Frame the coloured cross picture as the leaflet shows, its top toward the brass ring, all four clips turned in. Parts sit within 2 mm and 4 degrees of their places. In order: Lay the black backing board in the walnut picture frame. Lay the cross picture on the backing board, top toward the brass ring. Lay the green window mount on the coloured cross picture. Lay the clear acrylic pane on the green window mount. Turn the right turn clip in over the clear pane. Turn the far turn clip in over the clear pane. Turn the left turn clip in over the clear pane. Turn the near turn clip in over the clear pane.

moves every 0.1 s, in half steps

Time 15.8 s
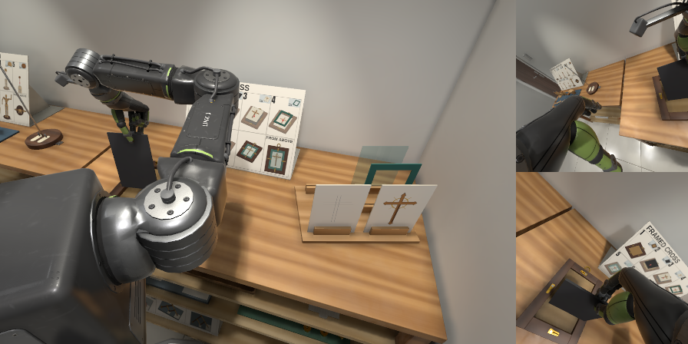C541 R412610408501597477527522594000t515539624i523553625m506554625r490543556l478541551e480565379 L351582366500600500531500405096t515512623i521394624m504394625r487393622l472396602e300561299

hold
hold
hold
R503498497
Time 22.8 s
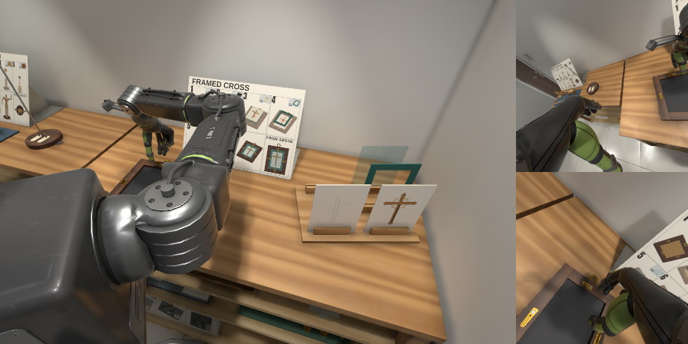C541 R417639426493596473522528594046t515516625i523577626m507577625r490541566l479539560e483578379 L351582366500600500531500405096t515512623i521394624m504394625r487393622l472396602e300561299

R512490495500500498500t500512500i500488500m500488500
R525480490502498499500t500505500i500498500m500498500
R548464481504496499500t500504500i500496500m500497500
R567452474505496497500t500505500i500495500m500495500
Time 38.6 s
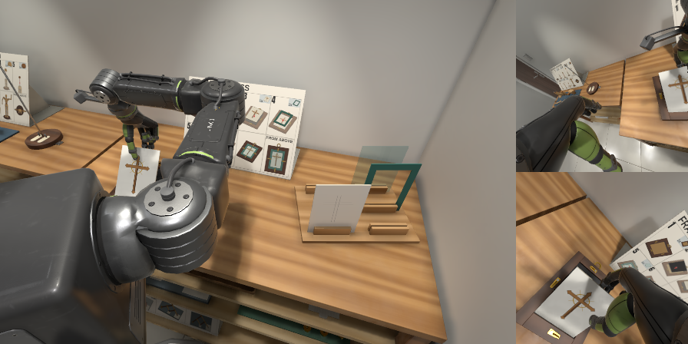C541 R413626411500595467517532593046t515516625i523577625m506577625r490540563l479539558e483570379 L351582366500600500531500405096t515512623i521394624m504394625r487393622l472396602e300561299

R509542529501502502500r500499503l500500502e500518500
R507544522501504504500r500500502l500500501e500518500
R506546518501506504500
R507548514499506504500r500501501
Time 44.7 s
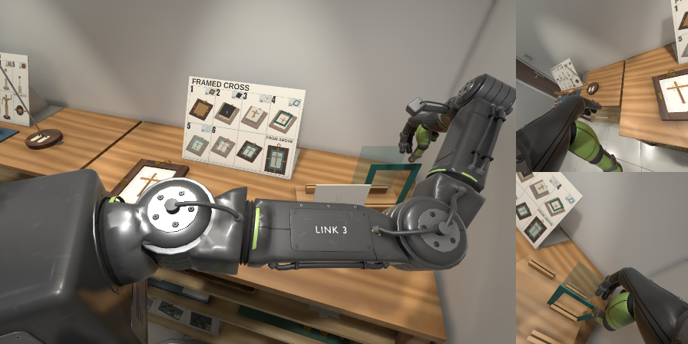C541 R595605381500600500501500600021t515529624i523565626m506565625r490540566l478539560e554580301 L352582366500600500531500405096t515512623i521394624m504394625r487393622l472396602e300561299

hold
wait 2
R496498499
R494496500
hold
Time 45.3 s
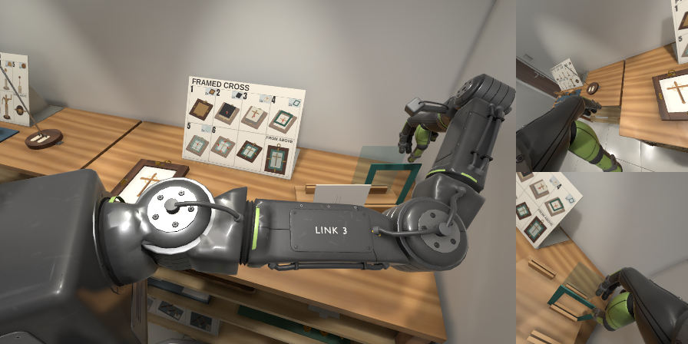C541 R595605381500600500502500600021t515529624i523565626m506565625r490540566l478539560e554580301 L352582366500600500531500405096t515512623i521394624m504394625r487393622l472396602e300561299

hold
R498498500
hold
R498504500
R498514500500498500500
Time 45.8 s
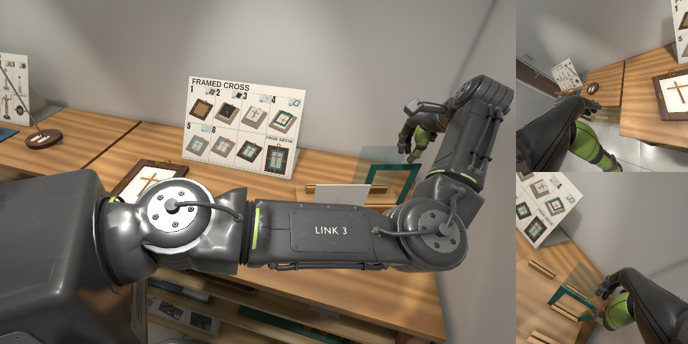C541 R595606381500600500501500600021t515529624i523565626m506565625r490540566l478539560e554580301 L352582366500600500531500405096t515512623i521394624m504394625r487393622l472396602e300561299

R500526500
R500536500
R500536502
R498528500
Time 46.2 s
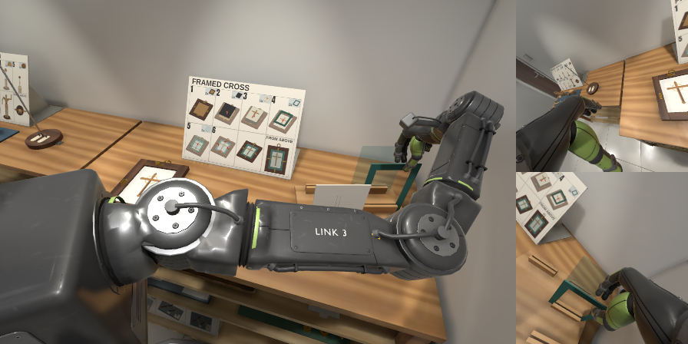C541 R595613381500600500501500600021t515529624i523565626m506565625r490540566l478539560e554582300 L352582366500600500531500405096t515512623i521394624m504394625r487393622l472396602e300561299

R498518500
hold
hold
hold
Rt500505500i500493500m500495500
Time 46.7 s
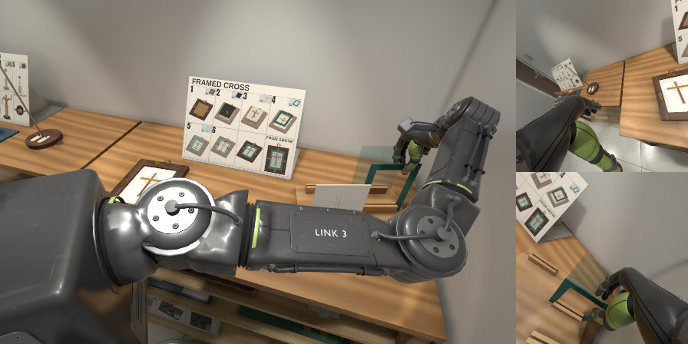C541 R595615381500600500501500600021t515529624i523565626m506565625r490540566l478539560e554582299 L352582366500600500531500405096t515512623i521394624m504394625r487393622l472396602e300561299

hold
Rt500505500i500493499m500494500
Rt500504500i500493499m500494500
Rt500504500i500494500m500494500
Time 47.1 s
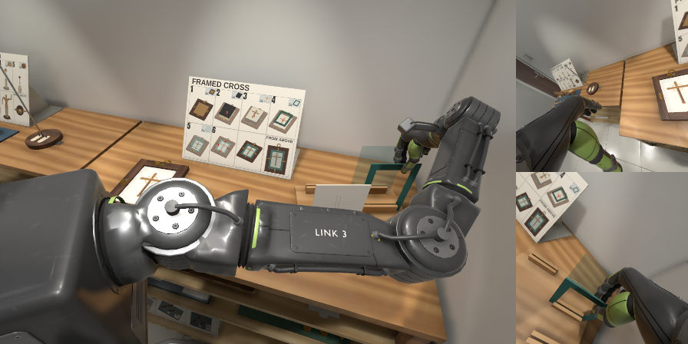C541 R595615381500600500501500600007t516535624i523556625m506558626r490540566l478539560e554582299 L352582366500600500531500405096t515512623i521394624m504394625r487393622l472396602e300561299

Rt499504500i500495500m500494500
Rt499504500i500496500m500494500
Rt500501499i500498499m500499499
Rt501506498i499497499m500498498r500500499l501500499
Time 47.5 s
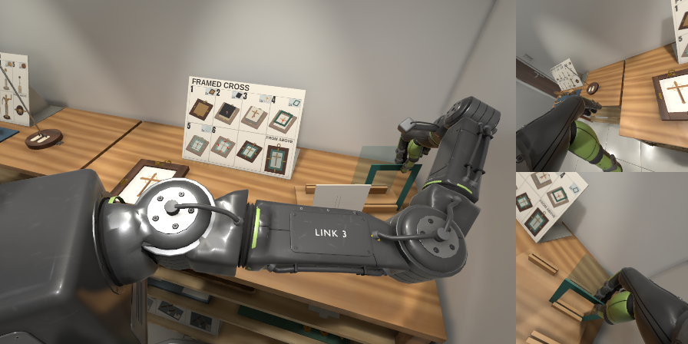C541 R595615381500600500501500600001t515537625i524552626m506552626r490540566l478539560e554582299 L352582366500600500531500405096t515512623i521394624m504394625r487393622l472396602e300561299

Rt501511496i499495498m500497497r500500497l501500497
Rt501513495i498494497m500495497
Rt501512496r500500497l501500497
R498490500t501512496i498493497r500500497
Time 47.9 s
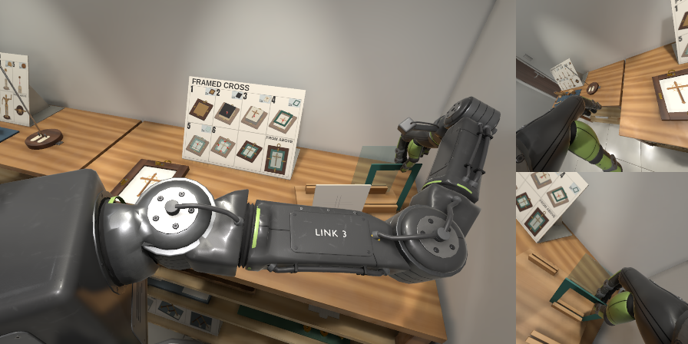C541 R595615381500600500501500600000t515539624i523552625m507552625r490540562l479539556e554582299 L352582366500600500531500405096t515512623i521394624m504394625r487393622l472396602e300561299

R498480500l500500498
R498464500r500500497l500500498
R498446500
R496444499r500500497l500501498
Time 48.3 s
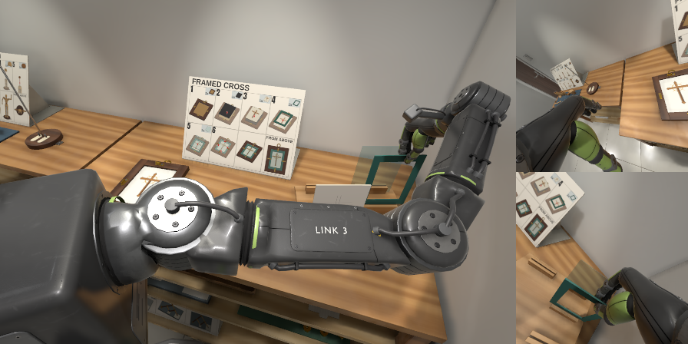C541 R595607381500600500501500600000t515539624i523552625m507552625r491540559l479539554e554580300 L352582366500600500531500405096t515512623i521394624m504394625r487393622l472396602e300561299

R496458499
R498474500
Rt502512496m499495498r499501499l500501499
hold
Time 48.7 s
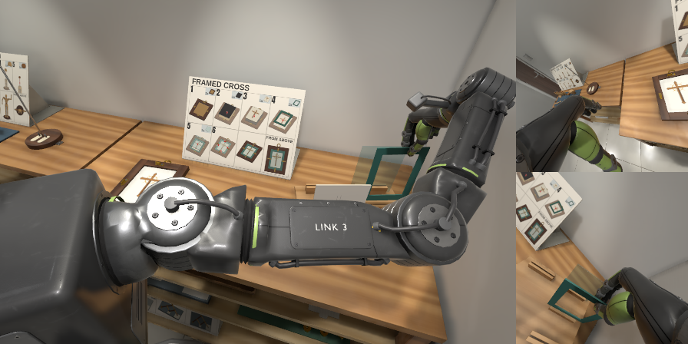C541 R595602381500600500501500600000t515539624i523552625m506553625r490541557l479541552e554578302 L352582366500600500531500405096t515512623i521394624m504394625r487393622l472396602e300561299

hold
R486496498r500501499l500501499e499510496
R469496498
R445496498
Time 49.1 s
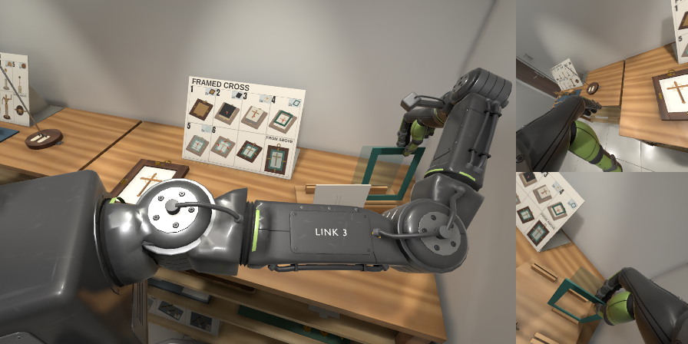C541 R591602381500600500501500600000t515539624i523552625m506552625r490542556l478542551e554580301 L352582366500600500531500405096t515512623i521394624m504394625r487393622l472396602e300561299

R421496500r500502499
R405498500
R397498500
R393498499e495514472
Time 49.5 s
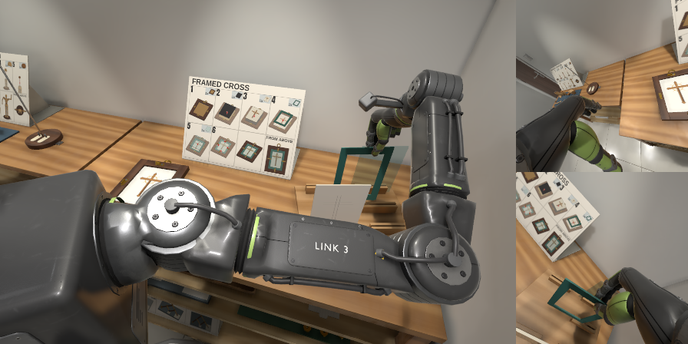C541 R570602381501600500501500600000t515539624i523552625m506552625r490543556l478542551e554582292 L352582366500600500531500405096t515512623i521394624m504394625r487393622l472396602e300561299

R391498499e495514478
R392498501e498504485
R392498501e500500494
R392496501e501500504
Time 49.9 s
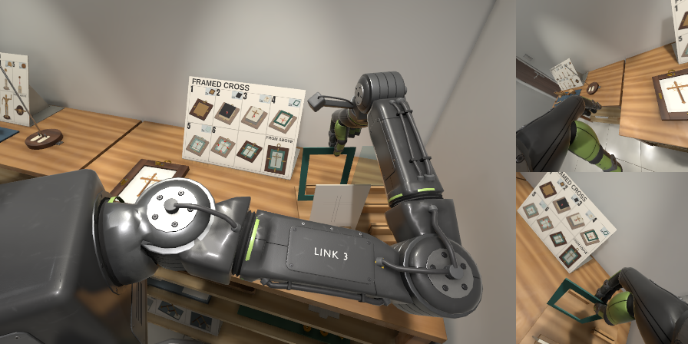C541 R547602381501600500501500600000t515539624i523552625m506552625r490543556l478542551e553584289 L352582366500600500531500405096t515512623i521394624m504394625r487393622l472396602e300561299

R392496501
R392498501
R392498501
R393498506e505486545
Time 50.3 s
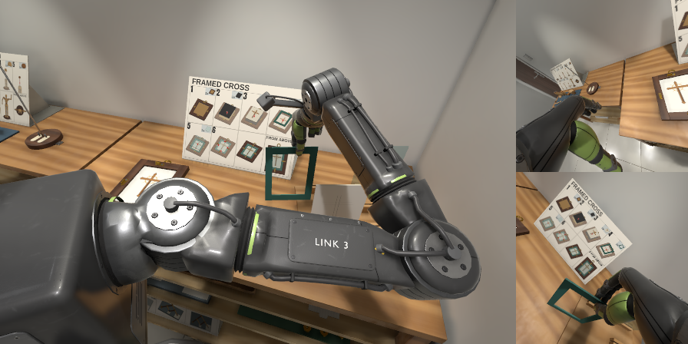C541 R523602382501600500501500600000t515539624i523552625m506552625r490543556l478542551e554581293 L352582366500600500531500405096t515512623i521394624m504394625r487393622l472396602e300561299

R392500511496502501500e505486569
R392502520494506500500
R395502525494508500500
R397502525494508500500
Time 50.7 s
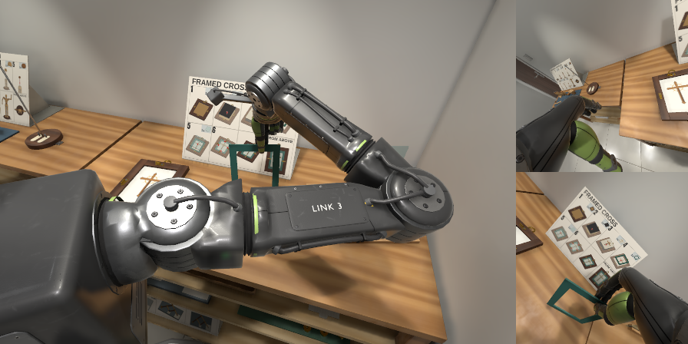C541 R503603385501600496504504600000t515539624i523552625m506552625r490543556l478542551e554576311 L352582366500600500531500405096t515512623i521394624m504394625r487393622l472396602e300561299

R395502525492508500500
R395502525492508500500
R395502525494508500500
R397502525494508499500
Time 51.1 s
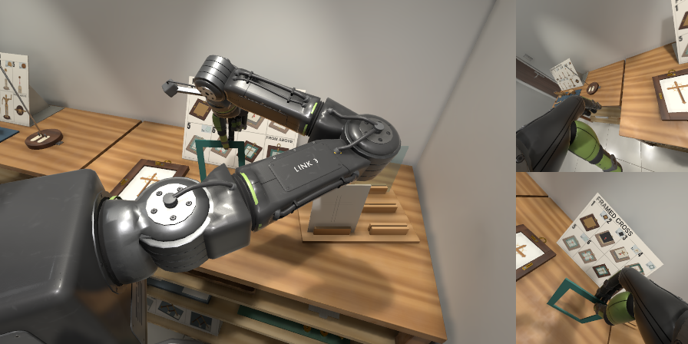C541 R481604391501600490511509599000t515539624i523552625m506552625r490543556l478542551e545570338 L352582366500600500531500405096t515512623i521394624m504394625r487393622l472396602e300561300

R395502523492506498500e425472609
R395502523492506500500e415472598
R397500523494508500500e410474586
R397502523494508499500
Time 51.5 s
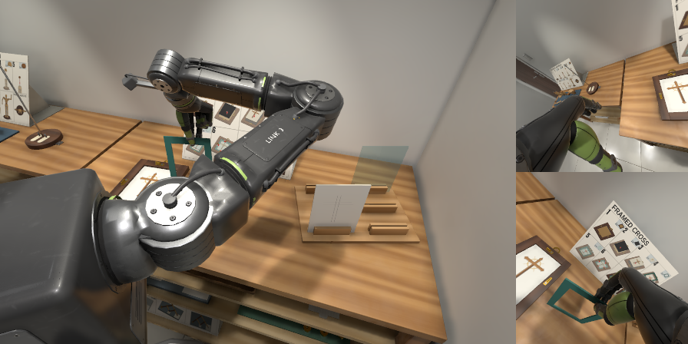C541 R455605397501599484517516597000t515539624i523552625m506552625r490543556l478542551e527564360 L351582366500600500531500405096t515512623i521394624m504394625r487393622l472396602e300561299

R397500523494508499500
R397502523494508500500
R397502523494506500500
R401506522494506500500
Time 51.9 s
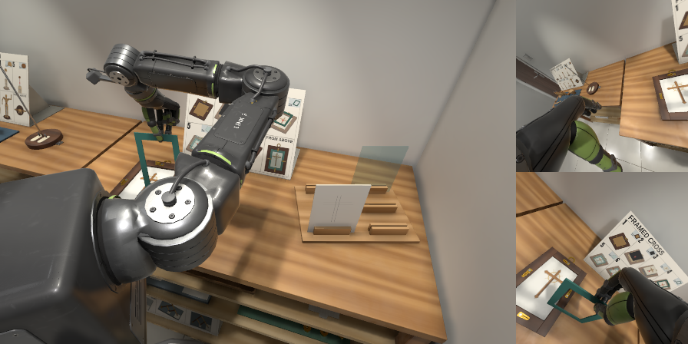C541 R432606403501598478522521595000t515539624i523552625m506552625r490543556l478542551e504562373 L351582366500600500531500405096t515512623i521394624m504394625r487393622l472396602e300561299

R406508519
R415512517500502500500e410494520
R428514517500502500500
R445508513
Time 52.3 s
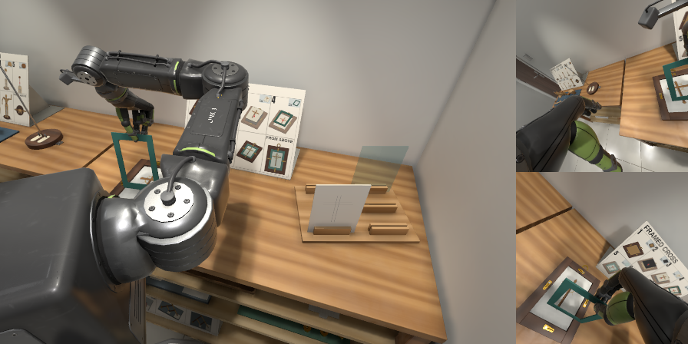C541 R414609407501597477525522594000t515539624i523552625m506552625r490543556l478542551e485561378 L351582366500600500531500405096t515512623i521394624m504394625r487393622l472396602e300561299

R467506506
R487502503
hold
hold
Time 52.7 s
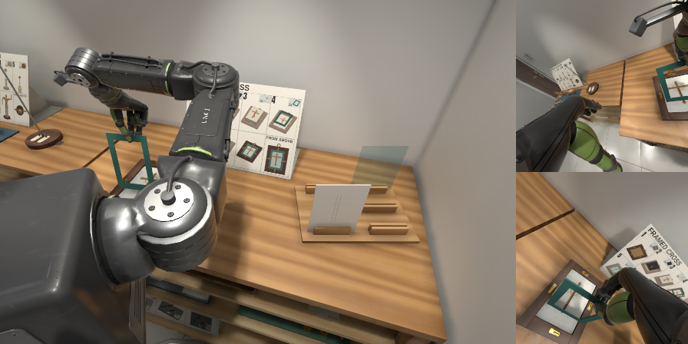C541 R411610408501597477525522594000t515539624i523552625m506552625r490543556l478542551e480562379 L351582366500600500531500405096t515512623i521394624m504394625r487393622l472396602e300561299

hold
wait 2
R503498497
R505498497
Ri498492497m500496498
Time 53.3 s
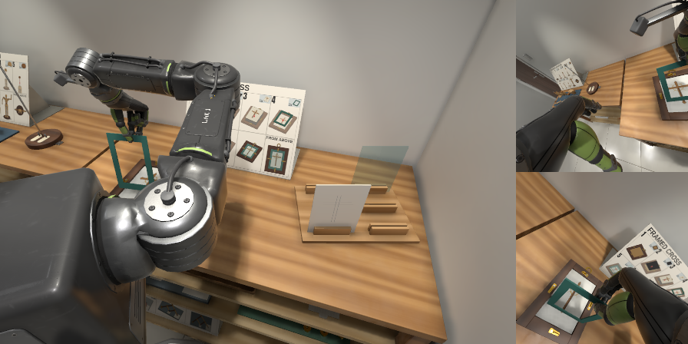C541 R412610408501597477525522594000t515539624i523552625m506552625r490543556l478542551e481562379 L351582366500600500531500405096t515512623i521394624m504394625r487393622l472396602e300561299

hold
hold
hold
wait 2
R496508476499500498500
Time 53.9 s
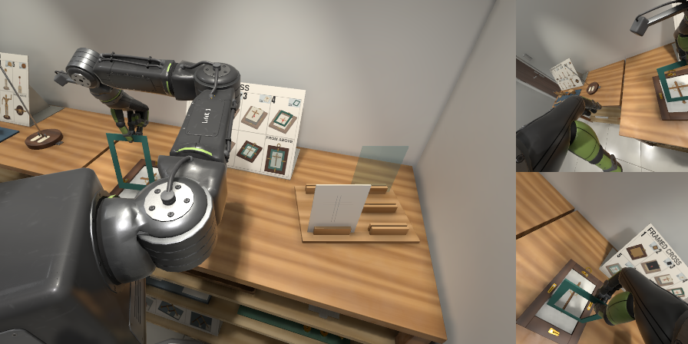C541 R412610408501597477524522594000t515539624i523552625m506553625r490543556l478542551e481562379 L351582366500600500531500405096t515512623i521394624m504394625r487393622l472396602e300561299

R493518457499502498500
R492520461
R494518476
R495512486
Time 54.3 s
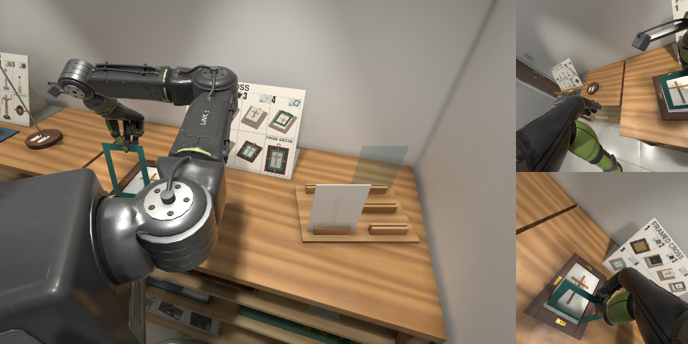C541 R410614400502597477526522594000t515539624i523552625m506553625r490543556l478542551e479564379 L351582366500600500531500405096t515512623i521394624m504394625r487393622l472396602e300561299

R495506495
R494500499
R492498500
R492498500
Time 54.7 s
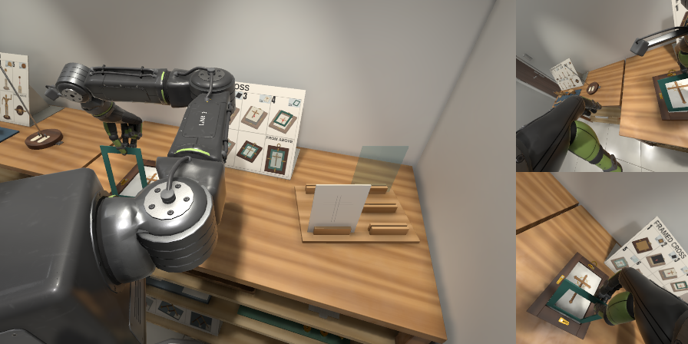C541 R408615400502597476526522594000t515539624i523552625m506553625r490543556l478542551e477564379 L351582366500600500531500405096t515512623i521394624m504394625r487393622l472396602e300561299

R494498499
R510502494502500507500
R525506492503500513500
R522506487501500511500
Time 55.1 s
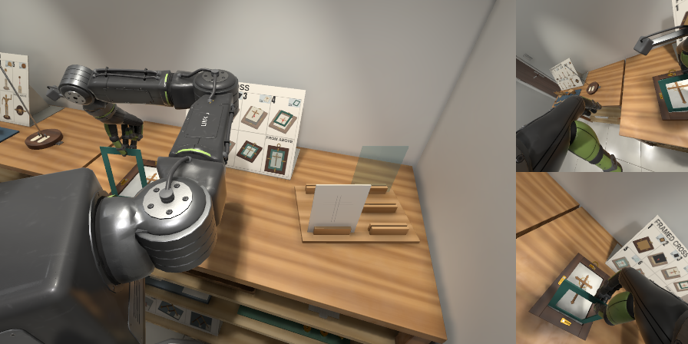C541 R409616399497597478525522594000t515539624i523552625m506553625r490543556l478542551e481566379 L351582366501600500531500405096t515512623i521394624m504394625r487393622l472396602e300561299

R510502484
R502502486
R500504492
hold
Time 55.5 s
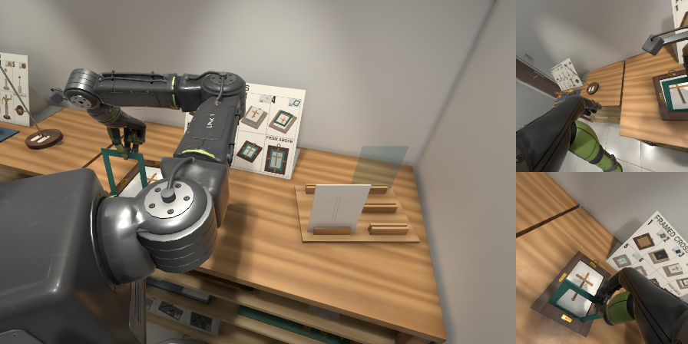C541 R410617397496597478524523594000t515539624i523552625m506552625r490543556l478542551e483567379 L351582366500600500531500405096t515512623i521394624m504394625r487393622l472396602e300561299

hold
hold
hold
hold
R501504502498500501500t501506498i499496498m500498499
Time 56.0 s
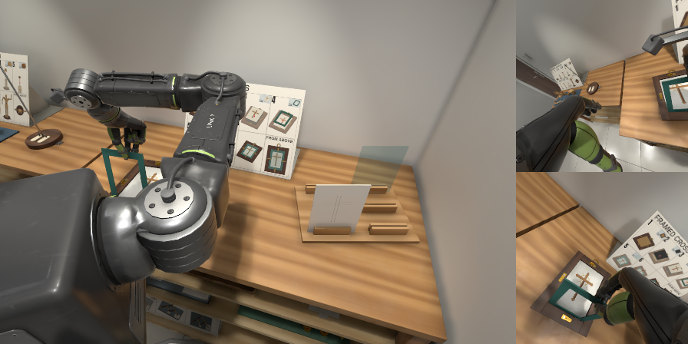C541 R410617397495597478524523594000t515539624i523552625m506552625r490543556l478542551e483567379 L351582366500600500531500405096t515512623i521394624m504394625r487393622l472396602e300561299

R502506509493500502500t501500500i500499500m500499500
R506510518487500503500t500498500i500502500m500502500
R508514527483500504500t500496500i500504500m500505500
R509510529487500503500t500490500i500514500m500513500r500499502l500499501
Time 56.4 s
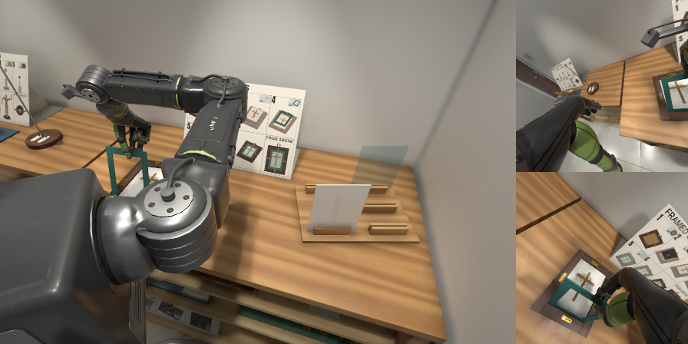C541 R411619402493594468524533591006t515535624i523555625m506556625r490543556l478542551e484569379 L351582366500600500531500405096t515512623i521394624m504394625r487393622l472396602e300561299

R508508525t500478500i500525500m500522500r500496504l501497503
R509512529t500483500i500520500m500519500r500499505l500499504
R511520538m500511500r500499503l500499503e500504500
R510528540t500498500r500501504l500501504
